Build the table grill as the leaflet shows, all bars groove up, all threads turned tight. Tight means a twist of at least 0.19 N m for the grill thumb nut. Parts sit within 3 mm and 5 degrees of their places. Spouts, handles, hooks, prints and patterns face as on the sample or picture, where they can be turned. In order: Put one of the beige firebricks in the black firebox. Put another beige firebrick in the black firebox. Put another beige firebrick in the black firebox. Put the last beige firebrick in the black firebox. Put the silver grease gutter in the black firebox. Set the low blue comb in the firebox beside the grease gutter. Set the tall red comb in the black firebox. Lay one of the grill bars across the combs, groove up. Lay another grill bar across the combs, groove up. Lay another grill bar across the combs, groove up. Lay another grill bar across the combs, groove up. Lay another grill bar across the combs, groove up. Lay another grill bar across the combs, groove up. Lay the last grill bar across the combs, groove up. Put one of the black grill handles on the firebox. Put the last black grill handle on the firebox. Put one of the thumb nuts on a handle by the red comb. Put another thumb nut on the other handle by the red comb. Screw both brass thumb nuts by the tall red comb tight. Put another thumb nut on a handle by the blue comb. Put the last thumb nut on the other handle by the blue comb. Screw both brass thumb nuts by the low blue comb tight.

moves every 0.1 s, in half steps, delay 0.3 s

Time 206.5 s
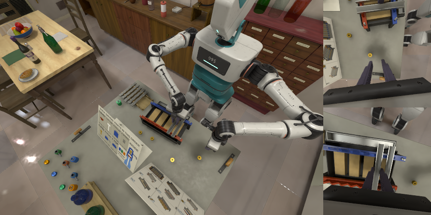C559 R518716343497600495583500445022e488625411 L564700298499600500555500583033e639624296

R500494500
R500476500
R493460505501500501500
R480454519
R463460537501502499500
R441476555501504499500e460478564
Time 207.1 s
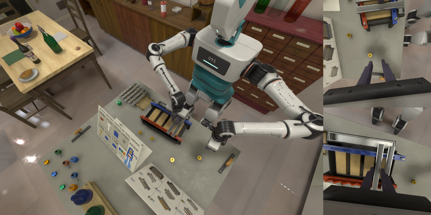C559 R518712343497600495583500445027e488624411 L564700298499600500555500583033e639624296

R426492568503504497500e456488574
R424500571503504497500e458496578
R424502571503504500500e464502578
R424502571503504500500e469500581
R424502571503504500500e475500580
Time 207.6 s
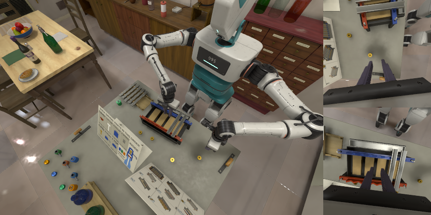C559 R504705356498600496582500443027e480618424 L564700298499600500555500583033e639624296

R424502571503504500500e479502582
R424502571503506500500e485506576
R424502571e489506577
R424506571503504500500e493510572
R425518570503504500500e497512565
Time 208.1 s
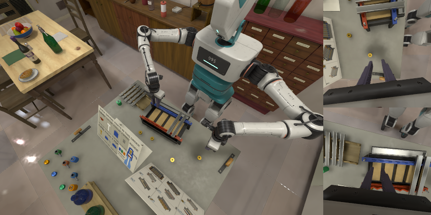C559 R483706376498600497580500440027e472619447 L564700298499600500555500583033e639624296

R431534567501504499500
R435546562501504499500
R437558559503504500500
R439564555503504500500
R443564553
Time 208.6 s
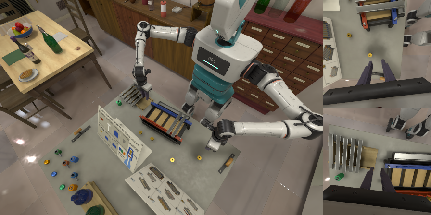C559 R463711395499600499577500436027e470622466 L564700298499600500555500583033e639624296

R444562552501504501500e501524517
R454558544e500518508
R471550525500502500500
R488536510
R496516502
